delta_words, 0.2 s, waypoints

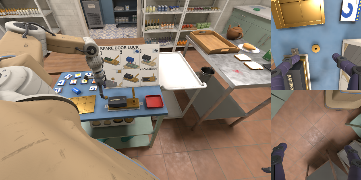R 568 531 6, 0 100 0, -74 0 67, 126, tips 0 -74 146, 0 74 147. L -206 546 478, 0 100 0, -8 0 100, 73, tips 0 46 146, 0 -44 147. Base. Head 42 48. Camera 1477, 0 74 67, 100 0 0

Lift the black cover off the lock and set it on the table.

R right 0 L right 24 up 32 near 16 tipaway 0 open 3t500501500i500498500 B500500500
